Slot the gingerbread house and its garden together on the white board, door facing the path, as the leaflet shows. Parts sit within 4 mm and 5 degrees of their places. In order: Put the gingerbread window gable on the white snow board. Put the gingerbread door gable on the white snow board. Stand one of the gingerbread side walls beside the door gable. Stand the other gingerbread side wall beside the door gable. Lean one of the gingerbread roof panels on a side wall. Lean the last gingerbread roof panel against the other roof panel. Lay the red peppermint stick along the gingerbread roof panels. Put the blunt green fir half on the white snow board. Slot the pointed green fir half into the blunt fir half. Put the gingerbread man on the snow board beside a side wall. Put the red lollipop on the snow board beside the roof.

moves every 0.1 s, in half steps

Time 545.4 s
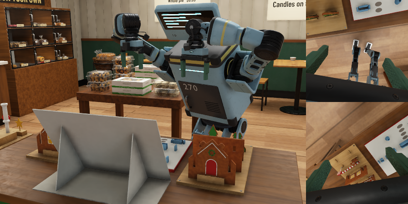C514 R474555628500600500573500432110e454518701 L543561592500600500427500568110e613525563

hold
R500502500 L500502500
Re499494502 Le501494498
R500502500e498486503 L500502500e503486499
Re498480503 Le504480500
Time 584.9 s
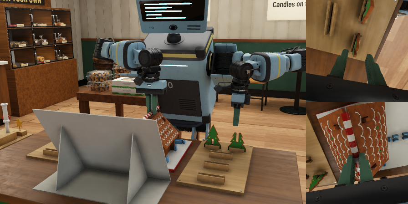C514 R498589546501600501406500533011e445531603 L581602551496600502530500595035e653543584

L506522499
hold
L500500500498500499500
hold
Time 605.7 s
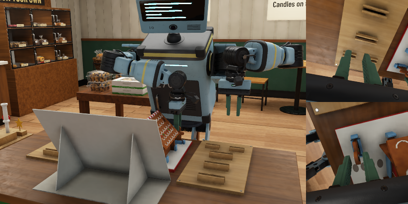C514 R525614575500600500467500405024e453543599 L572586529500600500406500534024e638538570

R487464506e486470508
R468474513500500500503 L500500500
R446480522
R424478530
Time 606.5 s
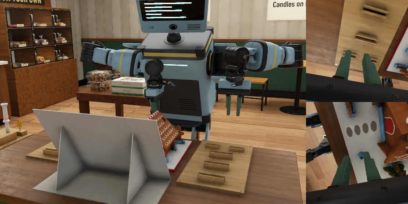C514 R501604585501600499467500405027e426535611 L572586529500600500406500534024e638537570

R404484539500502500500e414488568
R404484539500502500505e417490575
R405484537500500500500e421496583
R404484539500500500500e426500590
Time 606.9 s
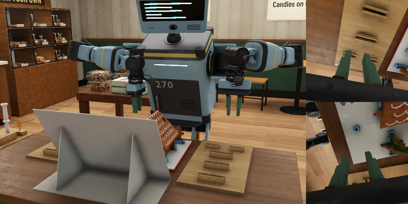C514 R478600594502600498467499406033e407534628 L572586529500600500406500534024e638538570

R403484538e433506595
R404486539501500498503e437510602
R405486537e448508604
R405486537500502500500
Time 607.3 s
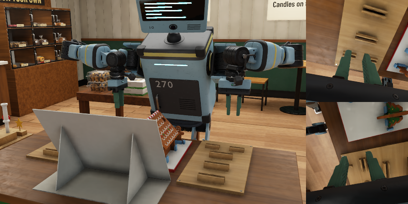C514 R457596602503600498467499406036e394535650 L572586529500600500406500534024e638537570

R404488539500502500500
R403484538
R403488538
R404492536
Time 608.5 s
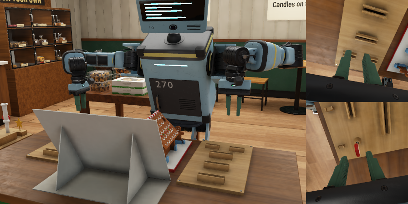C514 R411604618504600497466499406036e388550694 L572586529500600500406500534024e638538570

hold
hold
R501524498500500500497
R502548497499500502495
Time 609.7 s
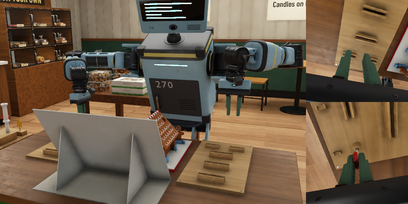C514 R411615617503600497466498406008e387552693 L572586529500600500406500534024e638538570

hold
R500496500
R500476500
R502454501e499488502
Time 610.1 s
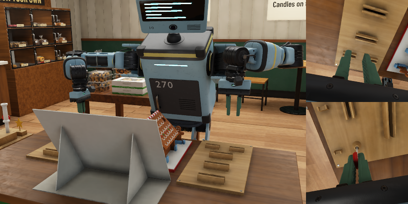C514 R411612617503600497466498406007e387551693 L572586529500600500406500534024e638538570

R508454498e499484494
R520466491
R546474480
R572476472
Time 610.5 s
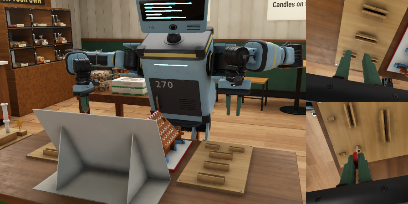C514 R418604615503600497466498406007e387548690 L572586529500600500406500534024e638537570

R589480464502500501500
R598482461502500501500e501468401
R602482458e513464394
R604482459499498502500e518466393
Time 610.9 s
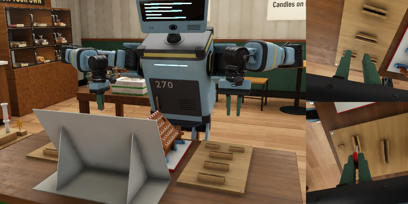C514 R440600607502600498466499406007e388542669 L572586529500600500406500534024e638538570

R604484459e529466391
R604484459
R604484459500500500500
R602486458
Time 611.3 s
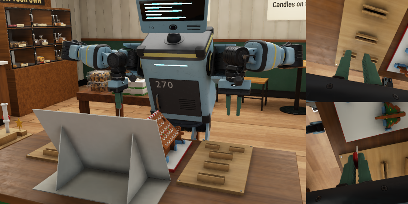C514 R462597598500600498467498406007e396535645 L572586529500600500406500534024e638538570

R603490461500498500500e566478400
R603496461e573476407
R595516463500500500500
R583540467
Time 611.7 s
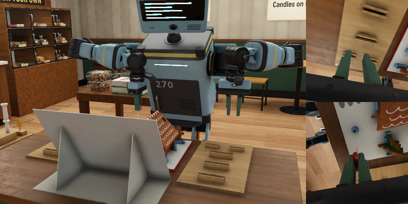C514 R484599590500600499467499406007e412531624 L572586529500600500406500534024e638537570

R556550479
R529546488
R509530496
hold
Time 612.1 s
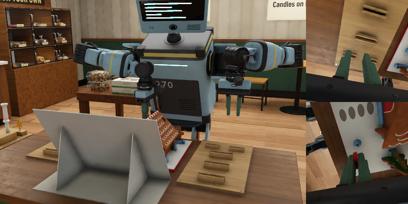C514 R490607588500600498467498406007e419536616 L572586529500600500406500534024e638537570

hold
hold
R498502499502502501500
R497504498503502502500
R498510499
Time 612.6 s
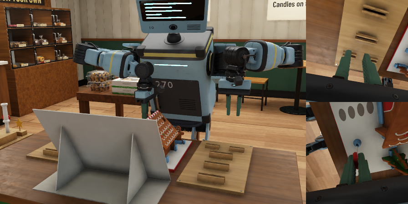C514 R489607588499600500466499406007e419537616 L572586529500600500406500534024e638537570

R498516499
R500518500
R500516500
R500516500
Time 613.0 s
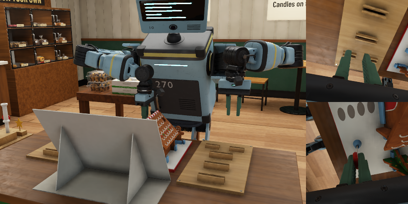C514 R489610588499600500466500406007e419539615 L572586529500600500406500534024e638537570

R499518502
R499518502
R500516500
hold
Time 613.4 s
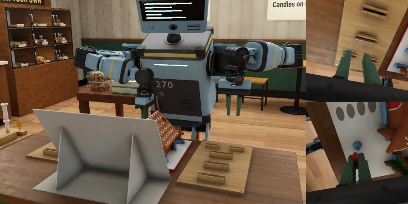C514 R489614588499600500466499406007e419541615 L572586529500600500406500534024e638537570

hold
hold
R500500500500502500517
hold
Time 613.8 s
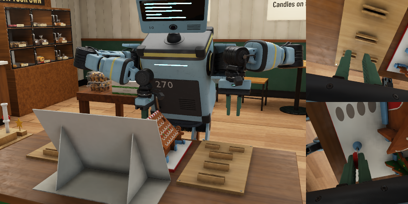C514 R489614588499600500466499406014e419541615 L572586529500600500406500534024e638537570

hold
hold
R500488500
R502466501
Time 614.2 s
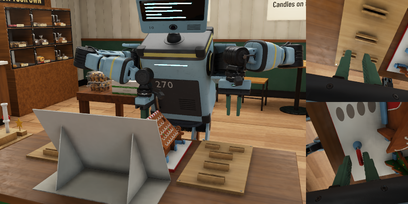C514 R489613588499600500466500406024e419541615 L572586529500600500406500534024e638537570

R498448499e500468507
R492444497e497460512
R478442491e488468519
R461436480e476476527
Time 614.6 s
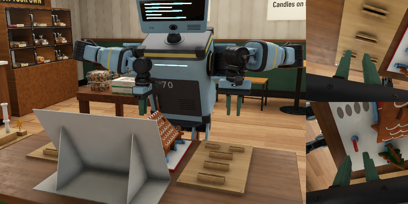C514 R486600586499600500466499406024e417533618 L572586529500600500406500534024e638538570

R444438472e471478534
R433442467501498498500
R427454463
R424464459
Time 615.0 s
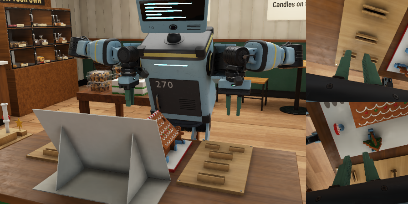C514 R471588578500600500466500406024e411530625 L572586529500600500406500534024e638538570

R433480464
R446492473
R466500483
hold
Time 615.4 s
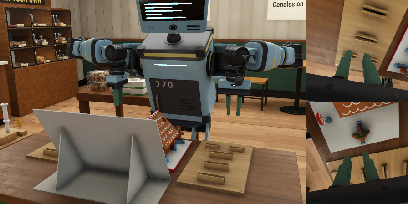C514 R462587573500600500466500406024e407531629 L572586529500600500406500534024e638537570

R498500499
R500500500500500500500
R500500500
R512502503500500500503
R531506510502500501500
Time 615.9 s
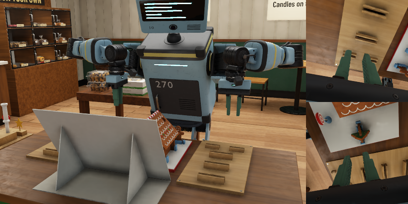C514 R462587573500600500466500406024e408531629 L572586529500600500406500534024e638537570

R552512519503500502508
R568514524506500502500e530488472
R577518528506500502504e541492462
R582522528506500502500e545496460
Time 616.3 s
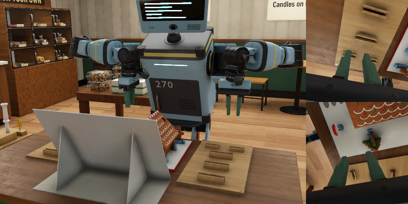C514 R476590578498600504466503406036e414530622 L572586529500600500406500534024e638537570

R574536528506498502500e542508460
R559546526505498503500
R542552520
R523546512503500499500
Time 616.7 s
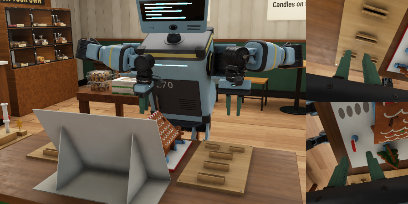C514 R489599584496600507467506406036e422533614 L572586529500600500406500534024e638538570

R508530505
R501514503
hold
R500500500
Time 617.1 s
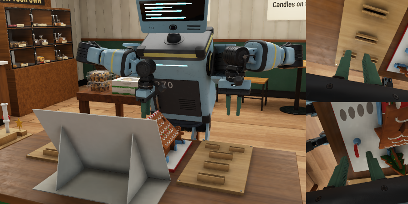C514 R490603585497600508467507406036e423535613 L572586529500600500406500534024e638538570

hold
R499512502500500500497
R497536505
R496552507
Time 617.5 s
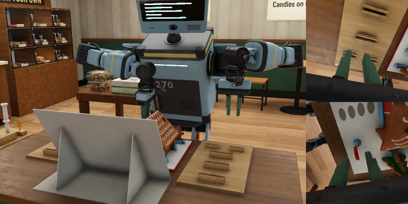C514 R490608586497600508467507406033e422537613 L572586529500600500406500534024e638538570

R497552505499498502500
R498536503
R502516501500500500500
R500504500500500500497
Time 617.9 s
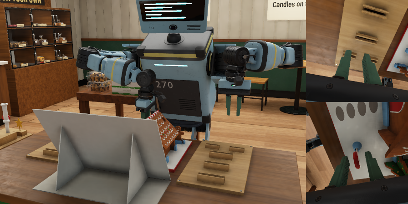C514 R490615586496600508468506406033e422541612 L572586529500600500406500534024e638538570

R500500500500500500497
hold
R500500500500500500467
hold
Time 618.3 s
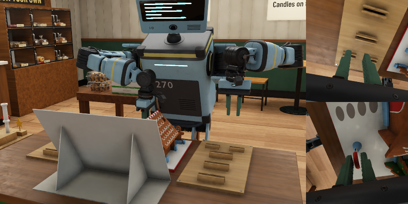C514 R489615586496600508468506406009e423541612 L572586529500600500406500534024e638538570

hold
hold
hold
R500488500
R500470500
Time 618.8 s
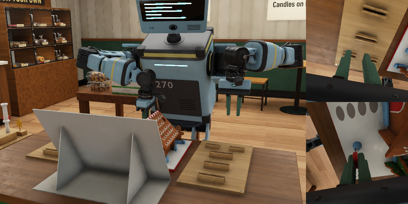C514 R489614586496600508468506406007e422541612 L572586529500600500406500534024e638538570

R499460502497500498500e494472510
R500464504492500497500
R499476509489502495500
R499490509489502495500
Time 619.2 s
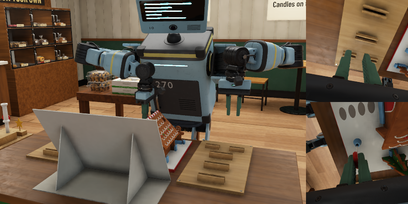C514 R489607587498600504468503405007e420536615 L572586529500600500406500534024e638538570

R498496506490500496500
hold
hold
hold
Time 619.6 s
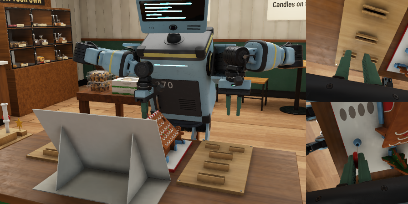C514 R489606588500600499467499405007e418536617 L572586529500600500406500534024e638538570

R500504500502502501500
R498506499502504501500
R498510499
R500516500
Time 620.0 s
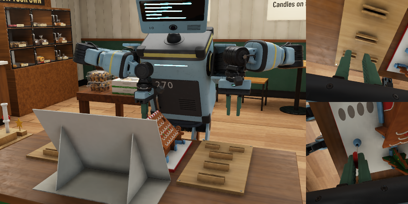C514 R489608588500600499466499406007e419536616 L572586529500600500406500534024e638538570

R500518500
R500518500
R500518500
R500518500
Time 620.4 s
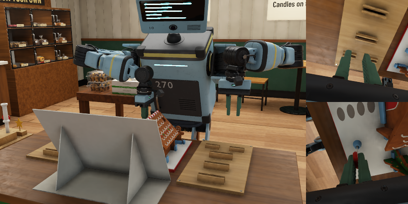C514 R489612588500600499466499406007e419539616 L572586529500600500406500534024e638538570

R502518501
R502518501
hold
hold
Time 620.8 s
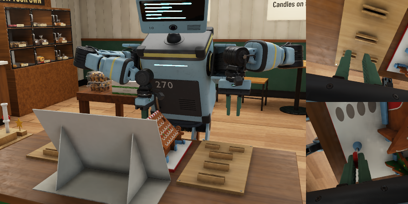C514 R489615588499600499466499406007e419540615 L572586529500600500406500534024e638538570

R499500502
hold
hold
hold
R500500500502500501517
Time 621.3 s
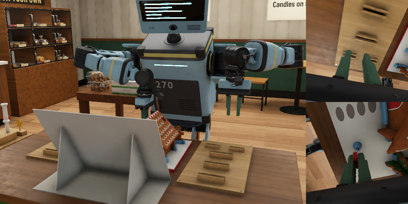C514 R489615588500600499466499406007e419541615 L572586529500600500406500534024e638538570

hold
hold
R500500500
R500488500
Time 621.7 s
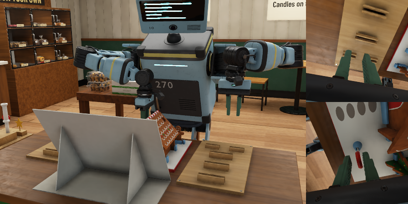C514 R489614588499600500466500406024e419541615 L572586529500600500406500534024e638538570

R502466501
R498448499
R492444497e494466513
R478442491e484468521
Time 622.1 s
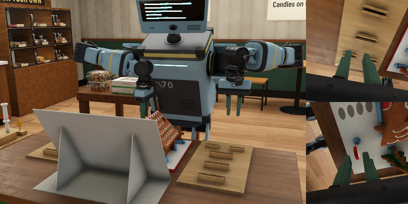C514 R488605588499600499466499406024e418535617 L572586529500600500406500534024e638538570

R459436479501500498500e473472531
R443436471e469476537
R432442466e469480537
R428456464503500499500e472490532
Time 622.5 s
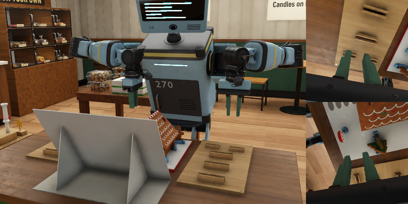C514 R477592582500600500466500406024e412530624 L572586529500600500406500534024e638537570

R426464460
R434478463
R447494471
R467498481
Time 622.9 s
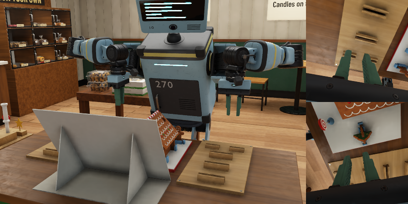C514 R462587574501600501466501406024e408530629 L572586529500600500406500534024e638537570

R485500493
hold
hold
hold
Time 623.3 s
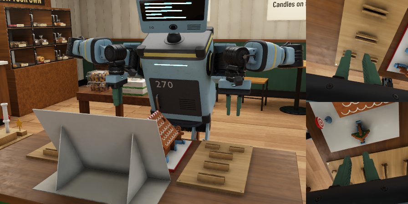C514 R461587573500600501466501406024e407531629 L572586529500600500406500534024e638537570

R523514512
R549528524
R570540535
R580546542500498500500
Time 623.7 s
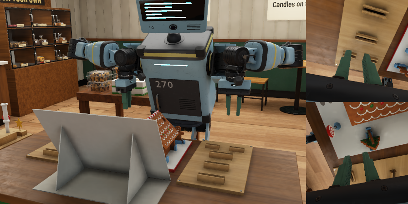C514 R473593579500600501466501406024e410532626 L572586529500600500406500534024e638537570

R580554542e531510465
R572558539498498499500
R554562530
R535566520
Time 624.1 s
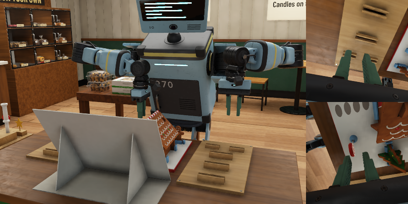C514 R486606587500600500467500406024e416536619 L572586529500600500406500534024e638537570

R518560509500500500500
R505548503
R500526500
R500508500
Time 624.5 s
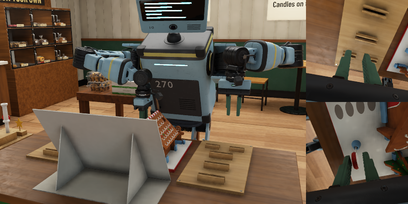C514 R488615588500600500467500406024e418541616 L572586529500600500406500534024e638537570

hold
hold
R500500500500500500497
R500500500503500499500
R500500500503500499497
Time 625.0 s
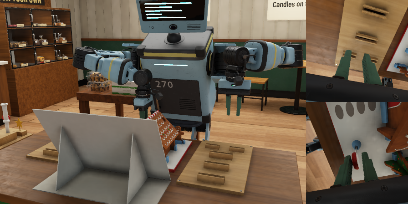C514 R488615588500600501467501406021e418541616 L572586529500600500406500534024e638537570

hold
R500500500500498500497
hold
R500500500500500500497
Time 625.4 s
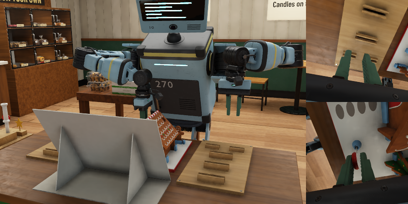C514 R488615588501600501468501405015e418542616 L572586529500600500406500534024e638537570

hold
R500500500500500500497
hold
hold
R503500499
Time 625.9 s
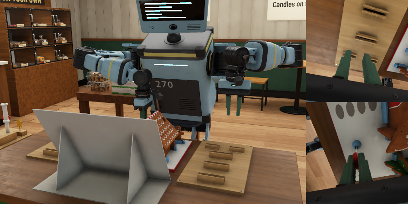C514 R488615588501600501468501405008e418542616 L572586529500600500406500534024e638537570

R506500499
R507500497
R507500497
R507500497
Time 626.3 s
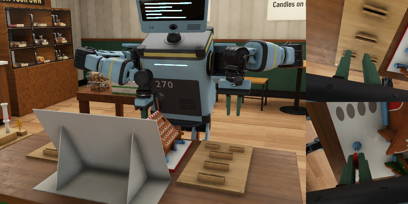C514 R489615587500600501468501405008e419542615 L572586529500600500406500534024e638537570

R506500499
R506500499
hold
hold
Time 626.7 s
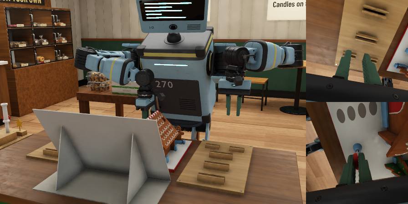C514 R490615587500600501468501405008e420542614 L572586529500600500406500534024e638537570

hold
hold
R503500499
hold
hold
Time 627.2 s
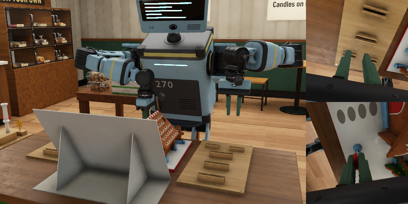C514 R490615587500600501468501405008e420542614 L572586529500600500406500534024e638537570

hold
R500500500498500499516
hold
hold
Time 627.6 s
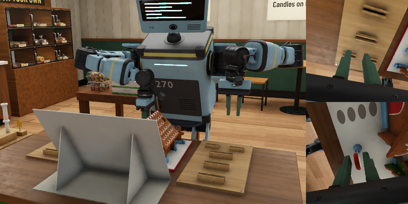C514 R490615587501600500468501405024e420542614 L572586529500600500406500534024e638537570

hold
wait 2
R500478500e501480503
R498454499
R496434500
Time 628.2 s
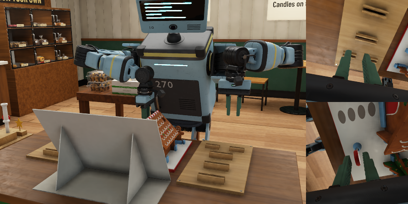C514 R490611587501600500468501405024e419538615 L572586529500600500406500534024e638537570

R488426500
R468430498
R446438496
R427450496502500501500
